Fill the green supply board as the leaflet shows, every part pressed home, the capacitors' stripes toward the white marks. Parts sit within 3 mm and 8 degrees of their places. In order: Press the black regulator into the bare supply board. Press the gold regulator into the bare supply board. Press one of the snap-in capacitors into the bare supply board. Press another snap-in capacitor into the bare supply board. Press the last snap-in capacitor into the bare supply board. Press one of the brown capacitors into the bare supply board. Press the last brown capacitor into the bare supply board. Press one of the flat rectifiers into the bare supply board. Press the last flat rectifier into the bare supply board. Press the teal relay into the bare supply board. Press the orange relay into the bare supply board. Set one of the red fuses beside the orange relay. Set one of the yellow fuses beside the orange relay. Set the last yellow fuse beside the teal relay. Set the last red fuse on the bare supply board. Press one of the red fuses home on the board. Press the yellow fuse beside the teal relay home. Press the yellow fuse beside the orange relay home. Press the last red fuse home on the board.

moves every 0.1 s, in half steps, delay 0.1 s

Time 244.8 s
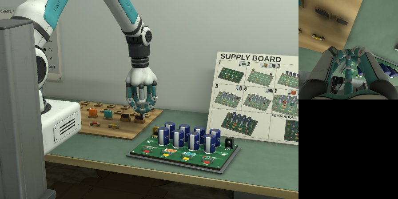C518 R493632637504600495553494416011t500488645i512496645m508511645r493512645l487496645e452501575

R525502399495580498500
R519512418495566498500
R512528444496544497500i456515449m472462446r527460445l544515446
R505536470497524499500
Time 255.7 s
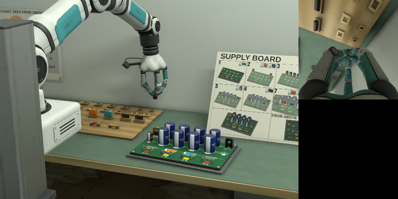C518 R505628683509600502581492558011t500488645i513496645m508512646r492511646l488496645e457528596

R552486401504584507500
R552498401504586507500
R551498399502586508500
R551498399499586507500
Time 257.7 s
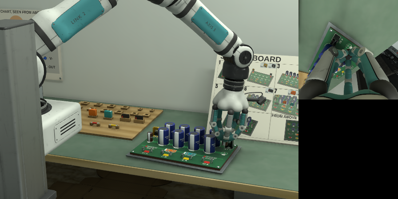C518 R557637586489599498433491427010t500488645i513496645m508511646r492511646l488496645e487516554

R497502499
hold
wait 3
R496496500
hold
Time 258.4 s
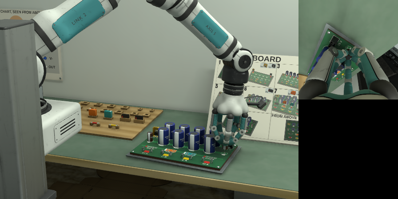C518 R557639585490599498432491427010t500488645i513496645m508511646r492511646l488496645e488516554

hold
hold
R496504497499498494500
R494508497499496489500
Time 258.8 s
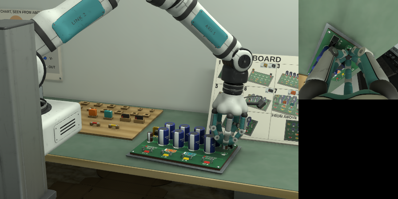C518 R557639586490599498432492427010t500488645i513496645m508511646r492511646l488496645e488516554

R495506498
R497504499501498497500
R498506501
R497506499
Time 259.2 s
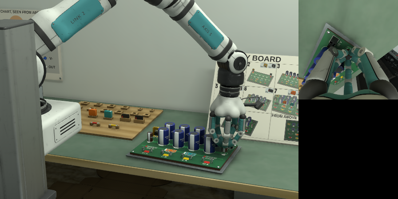C518 R556641585494600498433494426010t500488645i513496645m508511646r492511646l488496645e487515554

R497506499
R497512499m473459443r529461445l544515446
R499518498
R497526499
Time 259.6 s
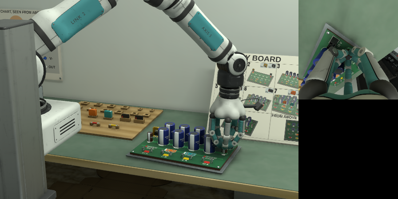C518 R556642585495600498433495426010t500488645i513496645m508512646r492511646l488496645e487516554

R496530497
R496530497i456514447m472460444r528461444l544514446
hold
hold
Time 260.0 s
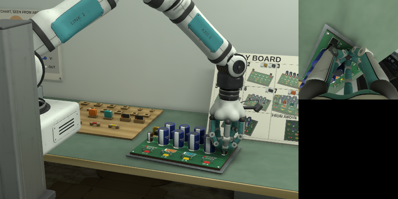C518 R556643586495600498433495426010t500488645i513496645m507512646r492511645l488497645e488517555

R496518497
R496508497
R496500497
R496494497
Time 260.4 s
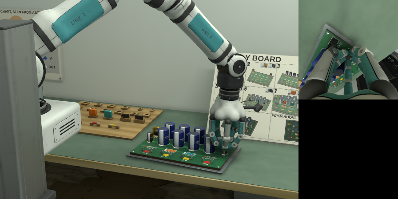C518 R556643586495600498433495426010t500488645i513496645m507512646r492511645l488497645e487516555

hold
hold
R498496496t500521486i472509478m482474477r518475477l528509478
R499498498t500501500i499500500m500499500r500499500l501500500
R497500499t500499500i501500500m500500501r500501500l500501500
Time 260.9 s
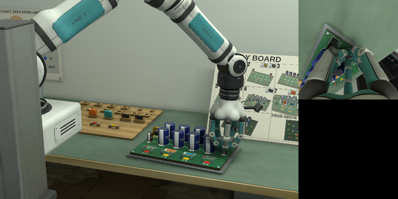C518 R556643585495600498433495426011t500487645i513496645m508512646r492511646l488496645e487516554

Rm500500499l500500499
Rt500500499m500500499r500500499l500500499
R497500499t500500499i500500499
R496490497t500498499i501499499m501501499r499501499l499500499
R497478499m501501499l499500499
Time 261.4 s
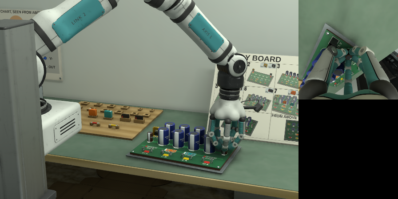C518 R556643585495600498433495426016t500484645i516495646m509514646r491513646l485495646e487516554

R493452504499496498500i501500499l499500499
R486432512501486497500l499500500
R467436533502466499500t500499501i501500501m501501501r499502501l497499501
R449454553502446499500t500498502i502500502m502501501
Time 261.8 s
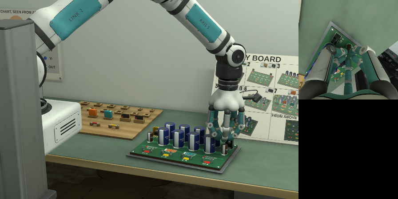C518 R555634587496600497437495423019t500483645i517494645m510515645r490514645l485495645e483511554

R435476570501432497500r498502501l497499502
R428492578501424497500t500498501i501500501
R424498580501420497500
R426498579501418497500
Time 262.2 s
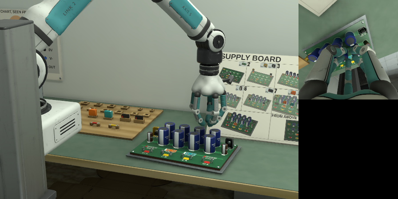C518 R542628601499600497481496402023t500481647i519494646m511515646r489515646l481494646e474505559

R425498577499420498500
R426498579496420497500
R426500579496420497500
R426500579497420499500
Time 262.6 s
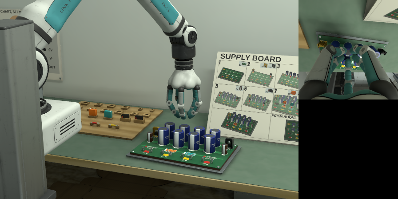C518 R526628619503600496541495409024t500480647i519494647m512516646r488516646l481494647e465502567

R426498579496420500500
R426498579495420498500
R426498579495420498500
R426498579493420499500
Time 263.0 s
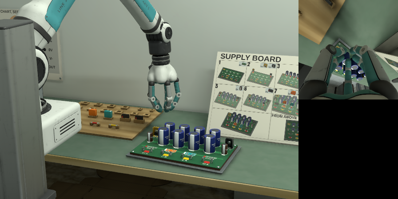C518 R510628637508600495586491450024t500480647i519494647m512516646r488516646l481494647e457503575

R429500577493422499500
R434506572493426499500
R448516556493442499500
R463528537496460500500
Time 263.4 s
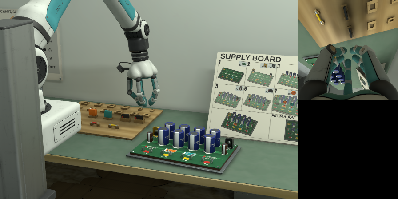C518 R492629656512599494598488513024t500480647i519494647m512516646r488516646l481494647e449508585

R482526518498478501500
R496518505
hold
R501500497
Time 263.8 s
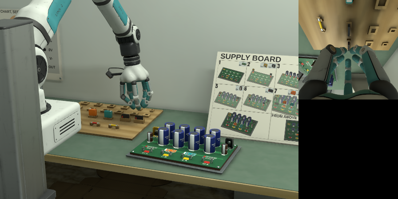C518 R489634660513599494596489527024t500480647i519494647m512516646r488516646l481494647e448511588

hold
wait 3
R503498496
hold
R503498496
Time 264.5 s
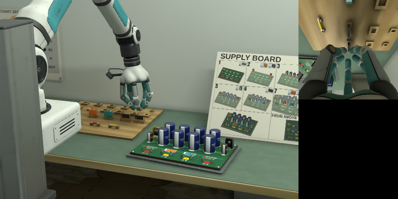C518 R489635660513599494596489527024t500480647i519494647m512516646r488516646l481494647e448511588

hold
hold
hold
R500510500502498499500t500497500i503499500m502503500r498503500l497499500
R501522502t500495500i505498500m503505500r497504500l495498500
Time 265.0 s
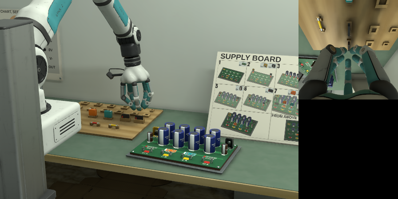C518 R489635659513599494596489527024t500480647i519494647m512516646r488516646l481494647e448511588

R502532499
R501536497
R501530497
R501518497
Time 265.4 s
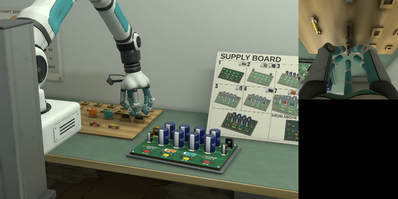C518 R489641660513599495595489527033t500475647i523493647m514520646r486519646l477492647e449514590

R501510497
R501504497
hold
hold
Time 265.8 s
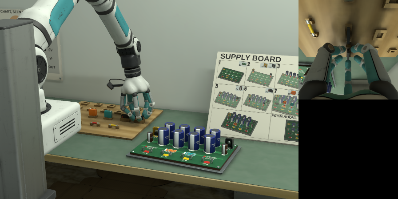C518 R489644660513599495595488527034t500475647i524492647m515520646r485520646l476492647e450516591

Rt500504500i497501500m498497500r502498500l504501500
Rt500505500i495502500m497496500r503497500l505502500
Rt500505500r503497500l505502500
Rt500505500i495502500m497496500r503496500l506502500
Rt500505500i495501500m497496500r503496500l506502500
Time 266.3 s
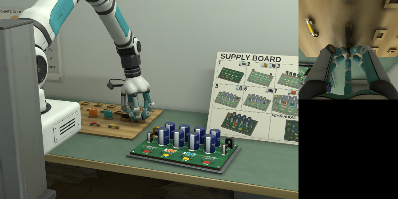C518 R489644660513599495595488527025t500480647i520494647m512517647r488517646l481494647e450516591

Rt500505500i494501500m497496500r503496500l506502500
Rt500501500i499500499m497496500r501498500l506502499
Rt500500499m497496500r500500499l506502499
Rm497496500r500500499l506502499
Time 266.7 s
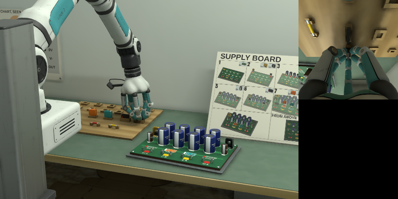C518 R489644660513599495595488527018t500483648i518495648m509513647r489515647l487496647e450516591

Rm497495500l505501500
Rm497495500l505501501
Rm497495499l505502502
Rt500504498i494501497m496495496r503495497l506502496
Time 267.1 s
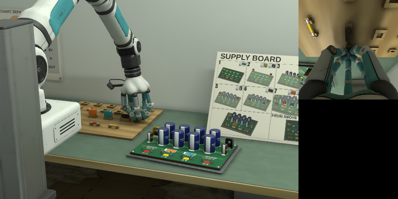C518 R489644660513599495595488527016t500482647i519495647m506509648r489515647l491497648e450516591

Rt500512494i483504491m489486488r510486491l517506487
Rt500519489i473507483m484478479r515478483l526509476
Rt500520487i471506480m483478477r515479482l527511475
Rt500518488i477506483m483479479r514482484
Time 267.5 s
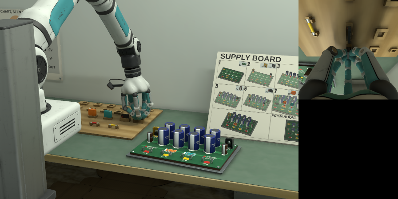C518 R490644660513599495595488527008t500486645i513497644m506506645r492511644l494496647e450516591

Rt500516489m483480480r514482485l525512478
Rl525512479
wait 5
Rr515483485l524513480
R499494498
R499490498
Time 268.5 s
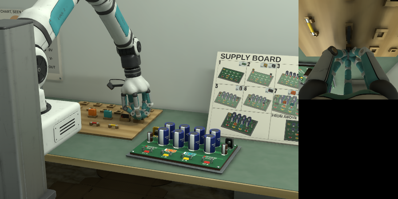C518 R490644660514599495595488528007t500487644i513498644m505506645r492511644l494496646e450516591

R499484498
R501480497
R503476494
R515460477
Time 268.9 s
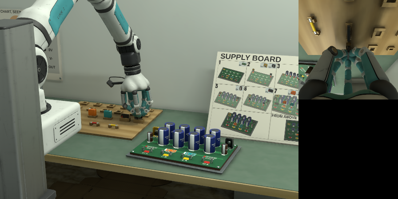C518 R489642660514599495595488528007t500487644i513498644m505506645r492511644l494496646e449514590

R532434452501502502500
R551428424
R567442403501502502500t500516489l523514480
R575464392501504502500
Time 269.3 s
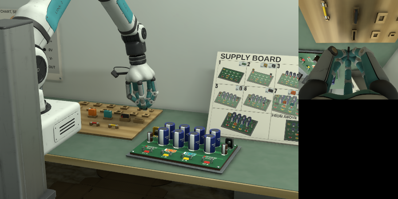C518 R496630650513599496596489527007t500487644i513498644m505506645r492511644l494496646e450505581

R575484389503504501500
R575496389
R575500389500504500500
R575500389500504500500
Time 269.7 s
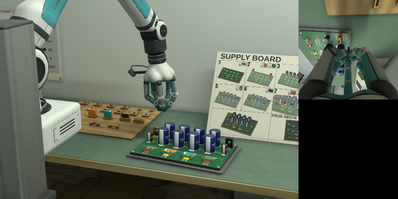C518 R512625627512599498596489524007t500487644i513498644m505506645r492511644l494496646e456497567

R575498387500504500500
R575498387501504502500m482481480r515482484
R574502390
R571516394502504499500
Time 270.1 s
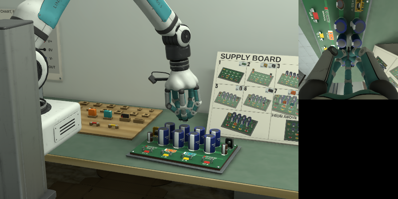C518 R529625602511599498597490521007t500487644i513498644m505506645r492511644l494496646e462495557

R568534400
R554550418500502500500r516482484l522515480
R536558448500502500500
R516550474
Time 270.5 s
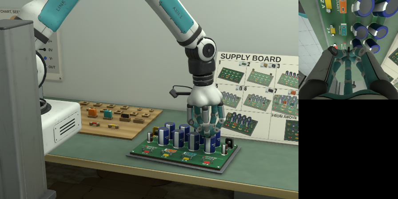C518 R545634580510600499598491519007t500487644i513498644m505506645r492511644l493497646e474501549

R503530489
R499510498
hold
R498498501
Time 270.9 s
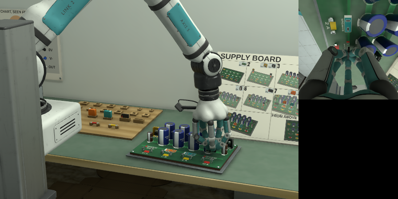C518 R546640577510599499598490519007t500487644i513498644m505506645r492511644l493497646e477503550

Rt500516489i477505483l521515481
hold
R497502499501500502500
R496510497500498504500
R498514496
R498510496
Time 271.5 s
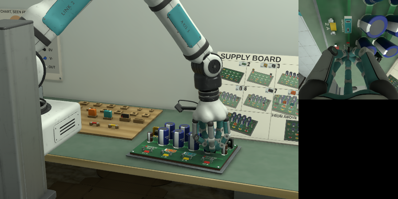C518 R546641577509600499598492519007t500487644i513498644m505506645r492511644l493497646e478504550

R499506498i476505482m482481481r516481483l520515482
R499504498
R499506498
R499510498
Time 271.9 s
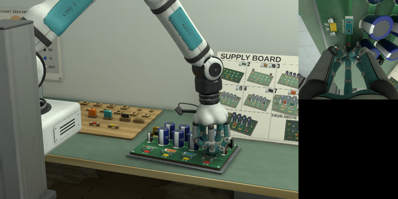C518 R546643577508600499598492520007t500487644i513498644m505506645r492511644l493497646e479505550

R499514498
R497518499t500516490i475505481l520515483
R497524499
R497526499
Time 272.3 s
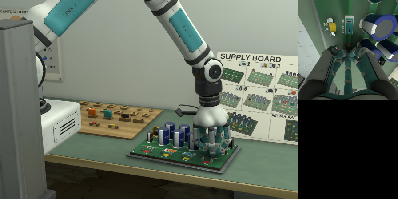C518 R546645577509600500598492520007t500488644i512498643m505506645r492511644l493497646e480506551

R497524499i478505484m484478479r514480483l527510477
hold
hold
R496514497
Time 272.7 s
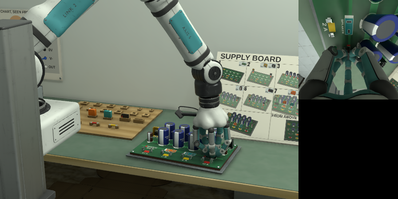C518 R546646577509600500598491520007t500487644i512498643m505506645r492511644l494496646e480506551

R496508497
R497500499
R496496500
R496494500
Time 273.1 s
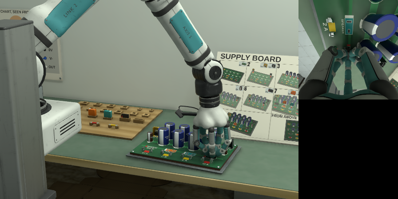C518 R546645577508600499598492520007t500487644i513497643m505506645r492511644l494496646e480506551

hold
hold
R497498499t500508495i488503493m491489491r508490493l514506490
R497500499t500501500i499500500m500499500r500499500l501500500
Rt500499500i501500500m500501500r500501500l499500500
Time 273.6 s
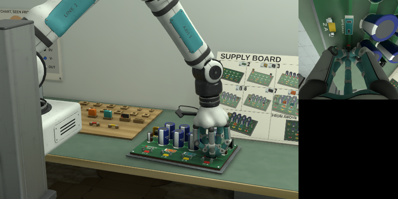C518 R546645577508600499598492520008t500487644i513497644m506506645r492511644l493496646e480506551

hold
R497502499t500500499i500500499m500500499r500500499l500500499
Rt500499499i501500499m501500499r500500499l499500499
Rt500495500i505498500m503503500r497503500l495498500
Rt500493501i508496501m506508500r495506501l490497500
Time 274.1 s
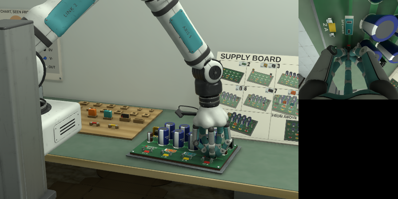C518 R546645577508600499598492520012t500484645i515497644m507508646r491513644l491496646e480506551

R497494499t500495501i509495502m506509501r494508502l488497500
R499484498t500498501i509496503m504507501r497505502
R499466498t500500501i505498503r500501502l495499501
R499450498t500500501i501500502l498500501
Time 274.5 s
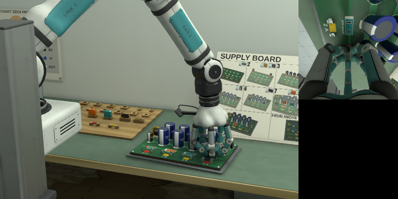C518 R546644577508600499598492520028t500478646i523492645m512516646r485520646l481493646e479505551

R497442499i499501500r502498500
R497446499i498501499
R497462499i498501499
R499478498i498501500
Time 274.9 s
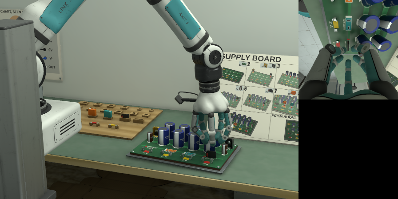C518 R546633577508600499598492520028t500478647i524492647m513517646r487518647l479493647e474499548

Ri497501500
hold
hold
hold
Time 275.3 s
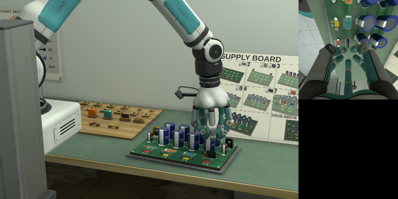C518 R546631577508600499598492520028t500478647i521493647m513517646r487518646l479493647e473498548

R497498499
R496498500
hold
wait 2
B499498500
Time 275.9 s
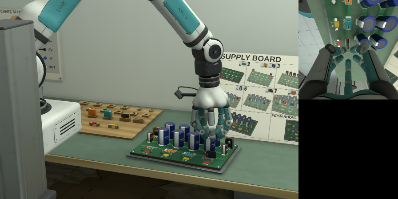C518 R545631577508600499598492520028t500478647i521493646m513517646r487518646l479493647e472498548

B496490500
B491480500
B486469499
R503500494501500502500 B483461499
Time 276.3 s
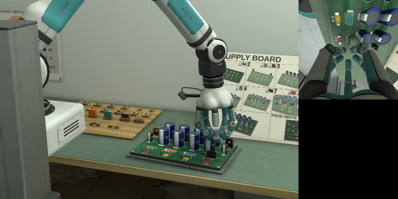C518 R549631573509600499598492520028t500478647i521493646m513517646r487518646l479493647e476498544

B481456499
B480453499
B479453499
B480455499
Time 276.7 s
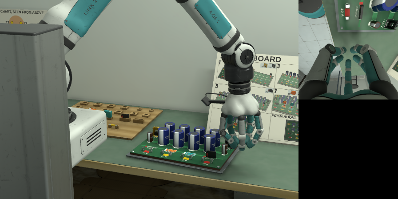C518 R566631557508600499598493519028t500478647i521493646m513517646r487518646l479493647e491498530

B482460499
B485466500
B489475500
B494485500
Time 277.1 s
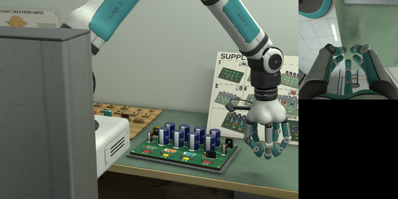C518 R579631544508600499598493519028t500478647i521493646m513517646r487518646l479493647e505498516

hold
hold
hold
hold
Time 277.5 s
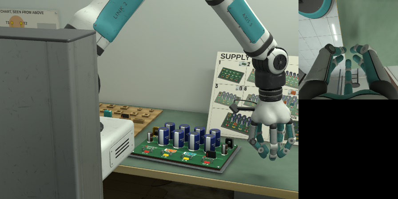C518 R580631543508600499598493519028t500478647i521493646m513517646r487518646l479493647e508498513

hold
hold
hold
hold
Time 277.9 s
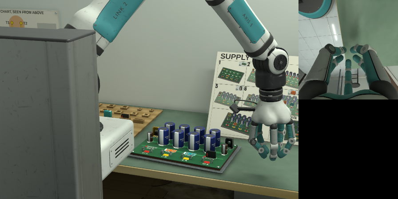C518 R581631543508600499598493519028t500478647i521493646m513517646r487518646l479493647e508498514

R492494506500494500500t500497500i502499500m502503500r499502500l498499500
R483490515500486500500i503499500r498502500l497499500
R462490540499470503500
R442494566497450504500
